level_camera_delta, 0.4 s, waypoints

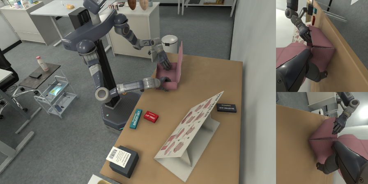R 101 888 859, 63 78 -5, 11 -3 99, 38, tips 16 25 124, 21 79 125, 4 78 125, -13 77 122, -27 77 109. L 141 889 1109, 60 78 -17, 22 5 97, 39, tips 15 -25 124, 21 -80 125, 4 -78 125, -12 -76 122, -27 -76 110. Base. Camera 1694, -10 72 69, 99 13 0

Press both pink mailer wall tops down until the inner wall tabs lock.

R500515496498498495499t500496500i500494500m500496500r500497500l500499500 L503515502501502494499t500504500i500506500m500504500r500503500l500501500 B500500500
